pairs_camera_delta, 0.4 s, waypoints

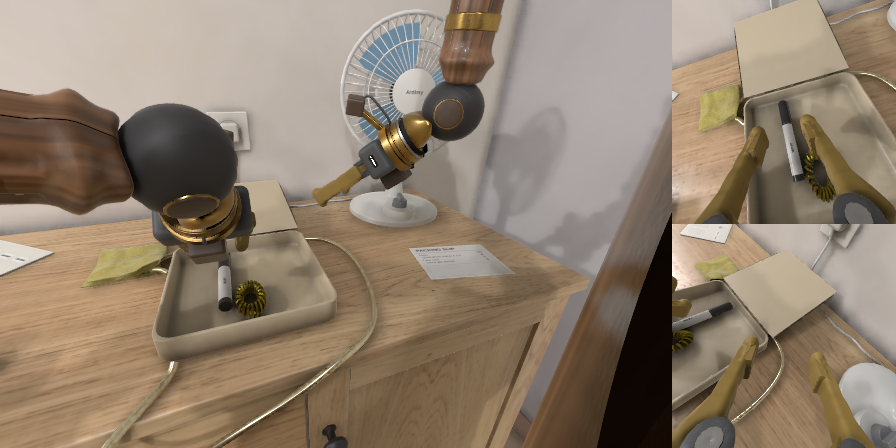R -1 -59 485, -69 39 61, 49 -36 79, 62. L -157 24 384, -26 31 92, 94 -12 31, 42. Camera 1067, 1 -91 -42

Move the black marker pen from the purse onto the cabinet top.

L: position x=-9 y=+43 z=+39 rotation rx=+0.0 ry=-0.4 rz=-0.3 grip=-6
